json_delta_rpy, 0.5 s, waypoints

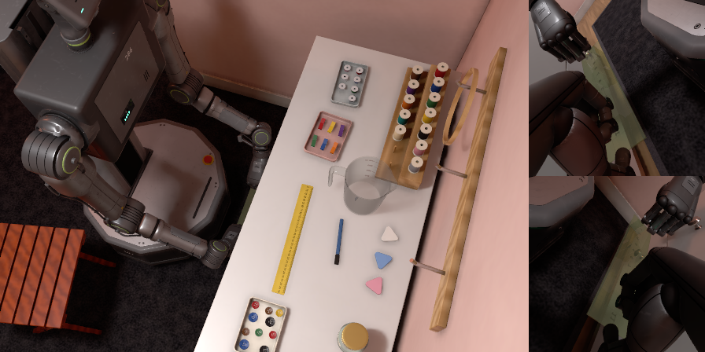R 432 -132 267, 21 0 -98, 0 100 0, 4, tips 21 24 130, 23 39 94, 7 52 89, -12 48 79, -25 46 71. L 427 120 267, 21 0 -98, 0 100 0, 4, tips 21 -24 130, 24 -39 94, 7 -52 88, -12 -48 79, -26 -46 71. Camera 793 -599 2208, -17 36 -92, 94 34 -5

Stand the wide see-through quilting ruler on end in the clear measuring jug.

{"right": {"position": {"x": 0.2, "y": 4.0, "z": 55.0}, "rotation": {"roll": 0.2, "pitch": 0.1, "yaw": 0.0}, "grip": 0.00, "thumb": {"thumb_x": -0.5, "thumb_y": 3.9, "thumb_z": -2.2}, "index": {"index_x": 0.0, "index_y": -0.1, "index_z": 0.0}, "middle": {"middle_x": 0.0, "middle_y": 0.1, "middle_z": 0.1}, "ring": {"ring_x": -0.1, "ring_y": 0.8, "ring_z": 0.0}, "little": {"little_x": 0.3, "little_y": 0.0, "little_z": 0.0}}, "left": {"position": {"x": 0.1, "y": -4.1, "z": 55.0}, "rotation": {"roll": -0.2, "pitch": 0.1, "yaw": 0.0}, "grip": 0.00, "thumb": {"thumb_x": -1.1, "thumb_y": -4.7, "thumb_z": -2.2}, "index": {"index_x": 0.3, "index_y": -0.4, "index_z": 0.6}, "middle": {"middle_x": -0.1, "middle_y": 0.0, "middle_z": 0.6}, "ring": {"ring_x": -0.1, "ring_y": -0.1, "ring_z": 0.6}, "little": {"little_x": 0.4, "little_y": 0.0, "little_z": -0.6}}}
